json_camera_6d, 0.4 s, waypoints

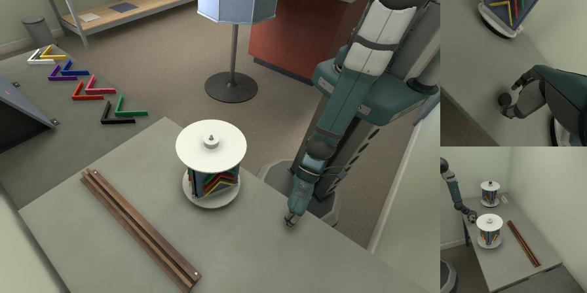R 225 213 711, -2 66 75, -52 64 -57, 29, tips 15 17 124, 15 77 125, 6 43 74. Base. Camera 706, 3 -66 -75
{"arm": {"position": [0.225, 0.213, 0.711], "rotation": [0.856, 0.401, -0.325, -0.516, 0.637, -0.573], "gripper": 0.029, "thumb": [0.015, 0.017, 0.124], "index": [0.015, 0.077, 0.125], "middle": [0.006, 0.043, 0.074]}, "base": [0.000, 0.000, 0.000]}

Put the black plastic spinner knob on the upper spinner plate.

{"arm": {"position": [0.224, 0.225, 0.724], "rotation": [0.857, 0.401, -0.325, -0.516, 0.636, -0.574], "gripper": 0.021, "thumb": [0.015, 0.022, 0.124], "index": [0.015, 0.071, 0.125], "middle": [0.006, 0.043, 0.075]}, "base": [0.000, 0.000, 0.000]}
